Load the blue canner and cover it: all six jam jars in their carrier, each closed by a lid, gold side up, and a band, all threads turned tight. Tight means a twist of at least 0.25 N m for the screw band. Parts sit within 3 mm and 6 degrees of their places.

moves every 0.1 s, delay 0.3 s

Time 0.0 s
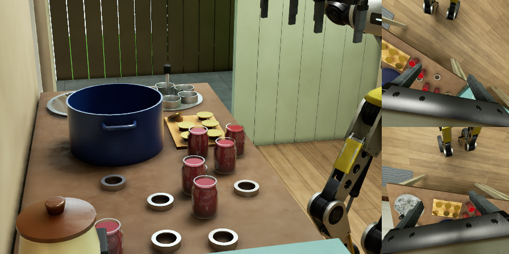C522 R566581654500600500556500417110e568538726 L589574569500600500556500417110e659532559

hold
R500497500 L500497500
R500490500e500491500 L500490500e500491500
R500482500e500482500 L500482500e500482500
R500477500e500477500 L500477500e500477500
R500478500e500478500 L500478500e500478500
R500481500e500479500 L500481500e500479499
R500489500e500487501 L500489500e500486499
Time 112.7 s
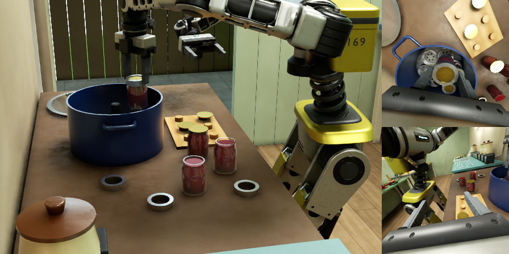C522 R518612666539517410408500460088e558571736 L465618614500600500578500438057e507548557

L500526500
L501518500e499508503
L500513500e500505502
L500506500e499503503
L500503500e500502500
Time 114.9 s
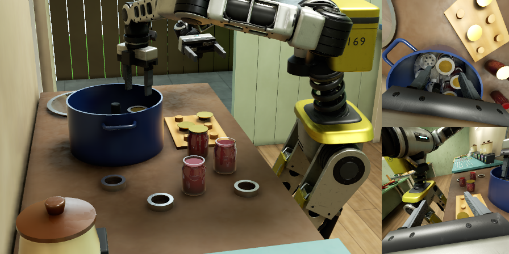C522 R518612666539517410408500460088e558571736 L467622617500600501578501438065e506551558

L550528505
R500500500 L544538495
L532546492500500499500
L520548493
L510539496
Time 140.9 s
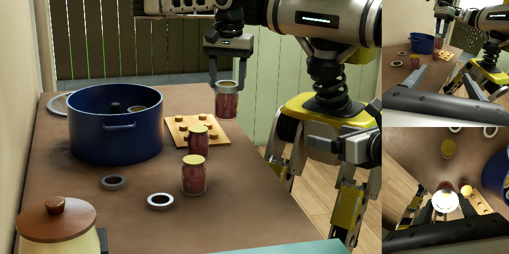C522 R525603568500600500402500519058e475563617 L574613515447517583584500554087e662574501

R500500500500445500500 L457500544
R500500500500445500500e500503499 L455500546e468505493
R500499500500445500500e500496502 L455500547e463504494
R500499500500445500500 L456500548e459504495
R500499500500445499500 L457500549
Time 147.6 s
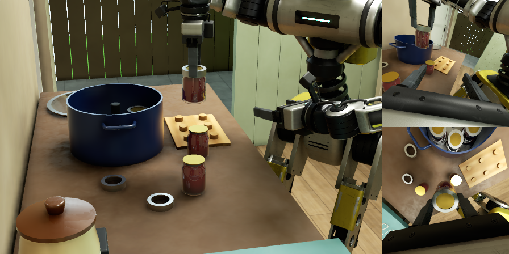C522 R503597574500600500510500600058e474549640 L551612554447517583584500554088e647578497

R450499512500497500500
R449500512500497500500
R449500512500497501500
R450501513500497501500e501501505
R450502512500497501500e501499503
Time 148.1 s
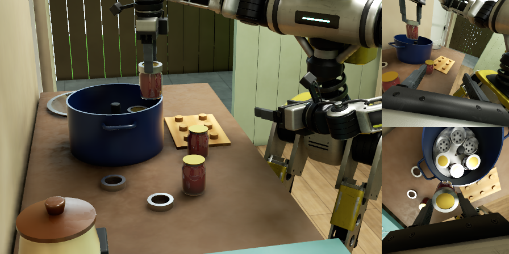C522 R476596580501600500504500600058e474555651 L552612554447517583584500554088e647578497

R451503512499497501500
R454506511
R464508508500498500500
R479508504
R492505501500499501500
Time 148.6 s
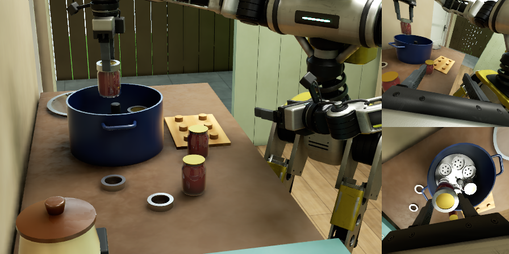C522 R449598587500600500499500600058e474556653 L552612554447517583584500554088e647577497

R498501499
R500499499
hold
hold
hold
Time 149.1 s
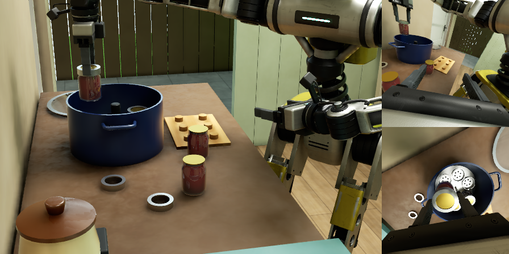C522 R438601590500600500497500600058e474557652 L552612554447517583584500554088e647578497

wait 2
R501507500
R501516500
R500526500
R500532500
R500537501
R500540501
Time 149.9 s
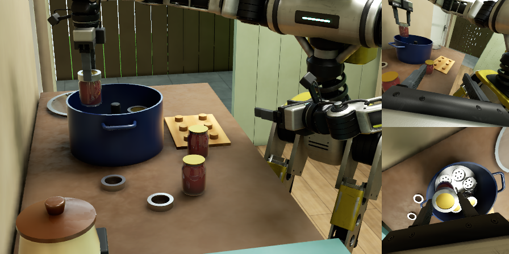C522 R438606589500600500497500600058e474558652 L552612554447517583584500554088e647578497

R500540501
R500539500
R500533500
R500526500e500504496
R501518500
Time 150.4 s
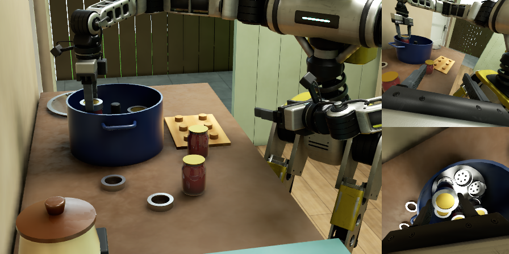C522 R438627590500600500497500600058e473564652 L552612554447517583584500554088e647577497

R501512500
R500507500
R500503500
hold
hold
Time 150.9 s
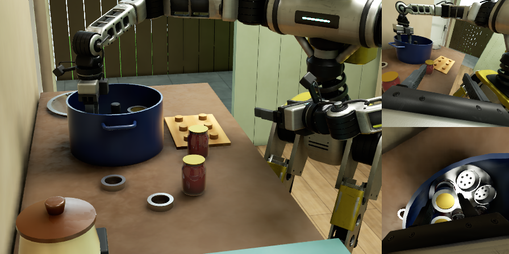C522 R438639590500600500497500600058e473567651 L552612554447517583584500554088e647578497

R500500500
hold
R500501500500500500510
R500501500500500500507
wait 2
R500499500
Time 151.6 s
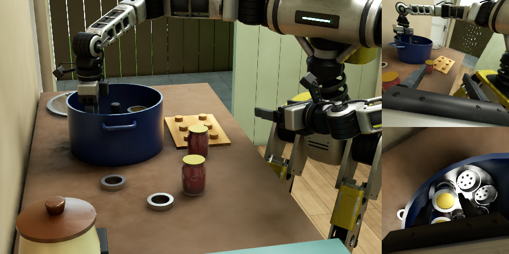C522 R438639589500600500497500600068e473567651 L552612554447517583584500554088e647578497

R500496500
R500491500
R500481500
R501470499500498500500
R503460496500490500500
R507456490500481500511
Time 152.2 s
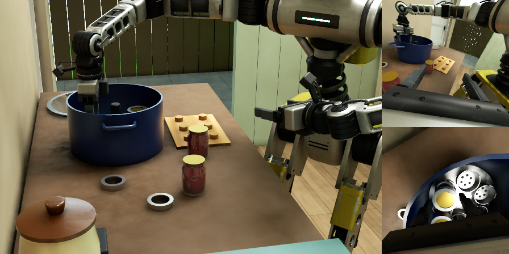C522 R438638589500600500497500600065e473567651 L552612554447517583584500554088e647578497

R517467475500473500500
R527483461501467500500
R534494452501464500500e497491467
R536500449500462500500
R537503448500461500500
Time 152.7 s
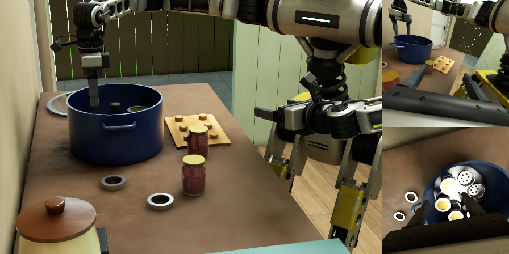C522 R442619584500600499472501596076e473562650 L552612554447517583584500554088e647578497

R537506448500461500500
R536508447500461499500
R536511448500461499500
R536517450499461500500
R534522452499461500500
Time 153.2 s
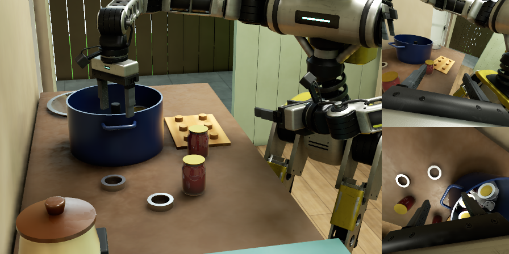C522 R461619558500600501417499555076e472560629 L552612554447517583584500554088e647578497

R531530455499461500500
R528538460499461500500
R521546470500462500500
R514549479500465500500
R507541489499474500500
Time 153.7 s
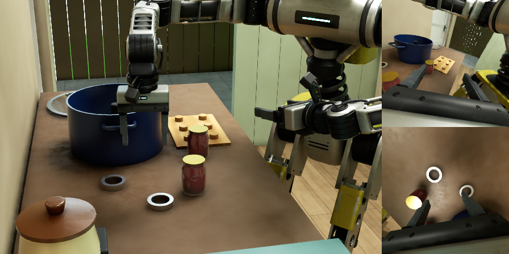C522 R480629532500600500401500486076e480566603 L552612554447517583584500554088e647577497

R502527496499483500500
R500512500499492500500
hold
hold
hold
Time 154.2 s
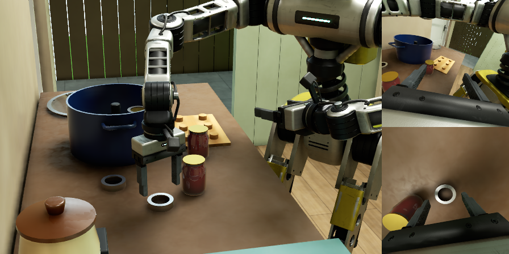C522 R487650522500600500422500437076e488577592 L552612554447517583584500554088e647577497

hold
R500509500
R501517500
R501519500
R500514500
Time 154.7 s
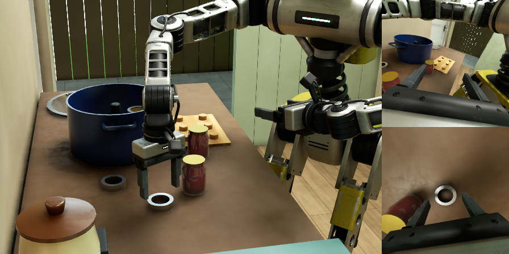C522 R487651522500600500424500435076e488578592 L552612554447517583584500554088e647578497

R500509500
R500505500500500501477
hold
hold
hold
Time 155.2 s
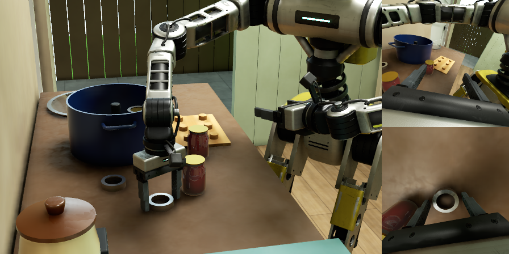C522 R487659522500600500424500435073e490582591 L552612554447517583584500554088e647578497

R500499500500500500492
R500493500500498500500
R500486500500494500500
R500479500500480500500
R500474501500465500500e494483503
R502471502501456499500
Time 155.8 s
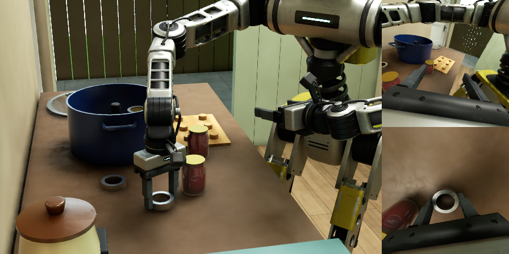C522 R487657522499600500425499434058e489581591 L552612554447517583584500554088e647578497

R503469503501452499500
R506470504500450500500
R508471506500450500500
R513475510500450500500
R517479513500451500500
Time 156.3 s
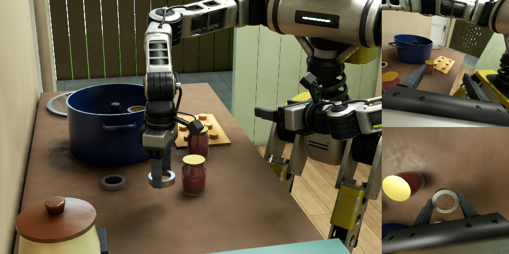C522 R488642523500600500486500401058e487574593 L552612554447517583584500554088e647577497

R520488517500451500500
R523495518501451500500
R523499518501453499500
R521499516501457499500
R516500513500468500500e497496506
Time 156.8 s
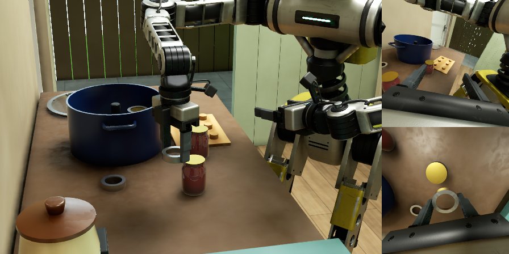C522 R496632530499600499570500429058e482567599 L552612554447517583584500554088e647577497

R510500508500480500500
R504500503500491500500
hold
hold
hold
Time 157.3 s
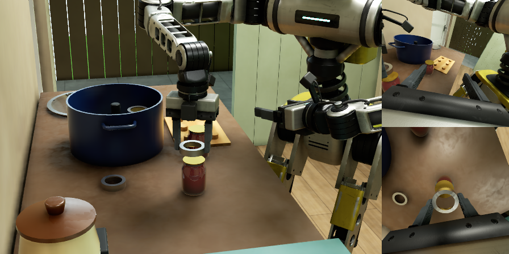C522 R505632536500600500598500480058e480566603 L552612554447517583584500554088e647577497

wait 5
R502509506
R503517511
R501518510
R500514504
R500509501
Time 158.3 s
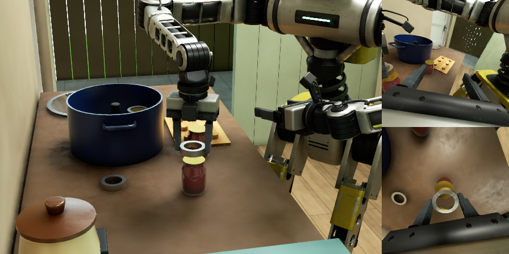C522 R505633537500600500598500481058e480567604 L552612554447517583584500554088e647577497

R500504500
hold
hold
hold
R501502500500511500500
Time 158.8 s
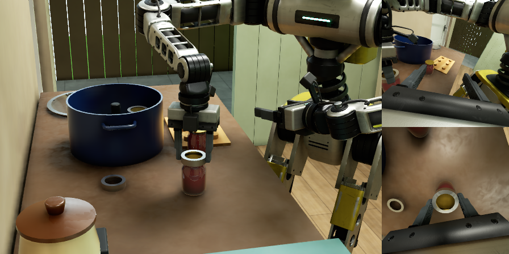C522 R506639539500600500598500481058e479570605 L552612554447517583584500554088e647577497

R501504500500525500500
R500504500500539499500
R499504499500550500500
R499504500501556500500
R500504501500557500500e500501500
